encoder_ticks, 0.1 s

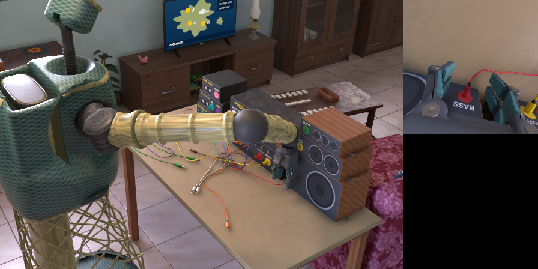R joints 114 53 39 95 104 59 -147, 757 -437 73, 0 0 -100, 2 100 0, 76. Torso joints 649. Base. Camera -526 -1670 1350, 49 70 -52, 83 -56 1
3347,2648,2494,3127,3227,2719,376,76,649,0,0,2048

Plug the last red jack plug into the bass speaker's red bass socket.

3368,2655,2499,3131,3241,2744,369,108,649,0,0,2048
